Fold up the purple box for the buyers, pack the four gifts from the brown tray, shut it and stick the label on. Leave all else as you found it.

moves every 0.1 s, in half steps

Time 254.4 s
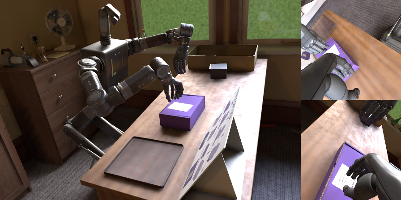C526 R510632527498600497558503582027t515526624i521568625m504568625r487568622l473571610e431611489 L531618587516597520560474575040t515480624i521425625m504425625r487425622l472423610e530585667

R451436437506528502500t500483500i500517500m500516500r500516500l500517500 Lt500517500i500483500m500483500r500486500l500484499
R443448420508534502500t500482500i500518500m500517500r500517500l500518499 Lt500514500i500487500m500486500r500486500l500487498
R439454411507536504500t500485500i500515500m500515500r500515500l500515498
R437458412505536504500r500511500e418472482
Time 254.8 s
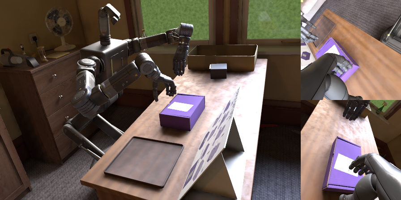C526 R498622511496600503576501566067t515506624i521589625m504588625r487587622l473591608e417607484 L531618587516597520560474575071t515496624i521410625m504410625r487409622l473410609e530585667

R437456412505536504500
R437456412506536502500
R442460418506532502500
R460474448503522503500
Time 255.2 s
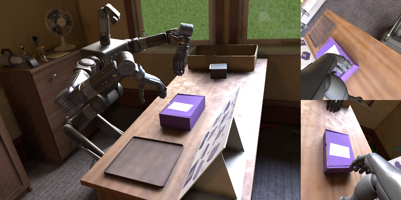C526 R487614495497600507588499548072t515503624i521591625m504590625r487591622l473592608e401602482 L531618587516597520560474575073t515497624i521410625m504409625r487409622l473410609e530585667

R484488481
hold
hold
hold
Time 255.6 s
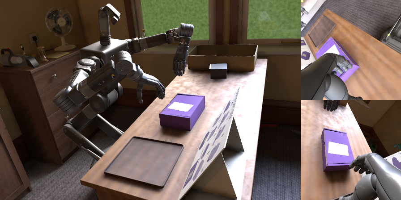C526 R485613492496600508590500544072t515503624i521591625m504590625r487592622l473592608e399601482 L531618587516597520560474575073t515497624i521410625m504409625r487409622l473410609e530585667

hold
R497496503
R498496506
hold
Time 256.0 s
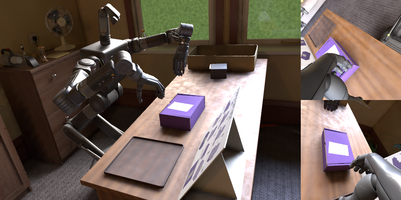C526 R485613493496600508590500544072t515503624i521591625m504590625r487592622l473592608e399601482 L531618587516597520560474575073t515497624i521410625m504409625r487409622l473410609e530585667

hold
L497498503
hold
hold
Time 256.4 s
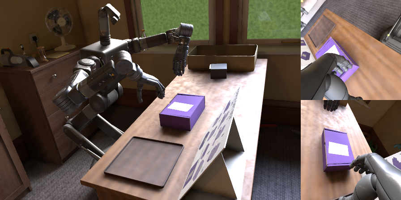C526 R485613493496600508590500544072t515503624i521591625m504590625r487592622l473592608e399601482 L531618587516597520560474575073t515497624i521410625m504409625r487409622l473410609e530585667

hold
hold
hold
hold
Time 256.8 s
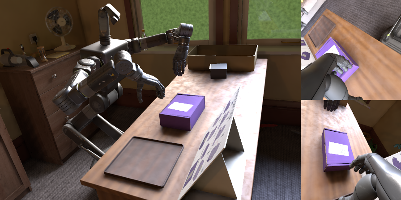C526 R485613493496600508590500544072t515503624i521591625m504590625r487592622l473592608e399601482 L531618587516597520560474575073t515497624i521410625m504409625r487409622l473410609e530585667

hold
hold
hold
hold
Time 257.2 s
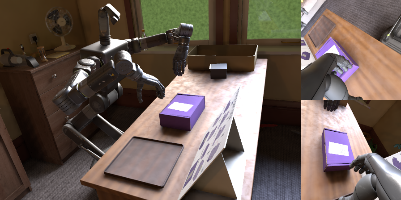C526 R485613493496600508590500544072t515503624i521591625m504590625r487592622l473592608e399601482 L531618587516597520560474575073t515497624i521410625m504409625r487409622l473410609e530585667

done
